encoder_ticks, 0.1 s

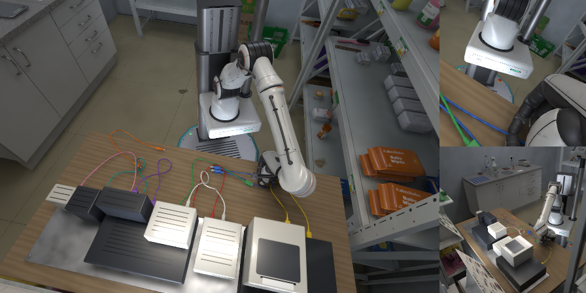R joints -4 30 86 -37 126 162, 510 33 -3, -6 -15 -99, -94 35 0, 0, tips 24 57 155, 26 75 157, 9 62 94, -14 58 84, -30 58 76. Torso joints 343. Base. Camera 866 -269 810, -54 18 -82, 23 97 5
1999,2392,3026,1630,3480,3894,0,24,57,155,26,75,157,9,62,94,-14,58,84,-30,58,76,343,0,0,2048

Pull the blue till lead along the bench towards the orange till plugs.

2000,2389,3024,1623,3489,3887,0,25,64,151,28,68,153,9,63,90,-15,59,80,-30,59,73,342,0,0,2048
